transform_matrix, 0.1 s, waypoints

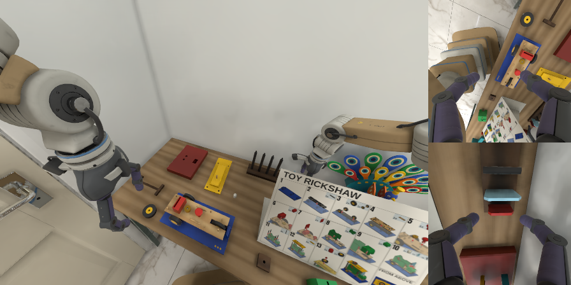R 449 -476 831, 8 -5 -100, 85 -52 9, 62, tips 0 -40 145, 0 39 146. L 274 147 1096, 0 -1 -100, 100 -9 0, 62, tips 0 40 146, 0 -39 146. Base. Head -7 41. Camera 104 -12 1400, 75 -9 -66, -12 -99 0
right matrix: 0.526 0.847 0.077 0.449 0.851 -0.523 -0.051 -0.476 -0.003 0.092 -0.996 0.831; gripper: 0.062; thumb: 0.000 -0.040 0.145; index: 0.000 0.039 0.146
left matrix: 0.091 0.996 0.004 0.274 0.996 -0.091 -0.007 0.147 -0.006 0.005 -1.000 1.096; gripper: 0.062; thumb: 0.000 0.040 0.146; index: 0.000 -0.039 0.146
base: 0.000 0.000 0.000
head: -0.124 0.714

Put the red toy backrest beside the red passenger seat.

right matrix: 0.518 0.852 0.080 0.453 0.856 -0.515 -0.048 -0.475 0.001 0.093 -0.996 0.813; gripper: 0.063; thumb: 0.000 -0.039 0.145; index: 0.000 0.040 0.146
left matrix: 0.102 0.995 0.004 0.273 0.995 -0.102 -0.005 0.147 -0.004 0.004 -1.000 1.095; gripper: 0.063; index: 0.000 -0.040 0.146
